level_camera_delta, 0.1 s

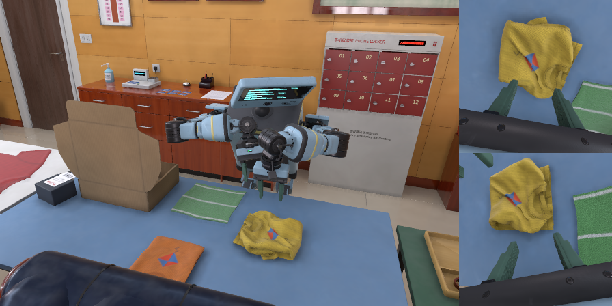R 106 617 1135, 12 87 -47, -95 24 19, 58. L 150 594 965, 5 100 6, -95 3 31, 57. Base. Camera 1536, 0 41 91, 100 -1 0

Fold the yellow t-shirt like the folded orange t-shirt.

R503497505502500501500 L513494501503500503500 B500500500
